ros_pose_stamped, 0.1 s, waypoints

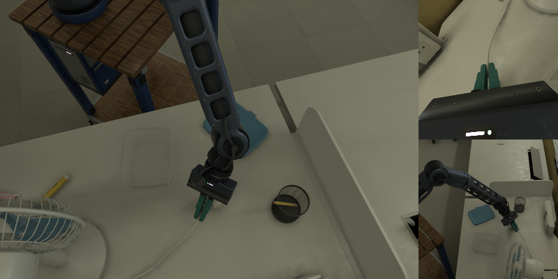R 580 686 72, 71 3 -71, 4 -100 0, 5. Camera 714 796 843, -39 -23 -89, -49 87 -1
pose: {position: {x: 0.5805, y: 0.6863, z: 0.0718}, orientation: {x: -0.924, y: -0.020, z: -0.382, w: 0.008}}
gripper: {position: 0.0051}

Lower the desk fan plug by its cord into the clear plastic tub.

pose: {position: {x: 0.5994, y: 0.6473, z: 0.1401}, orientation: {x: -0.924, y: -0.024, z: -0.382, w: 0.009}}
gripper: {position: 0.0000}
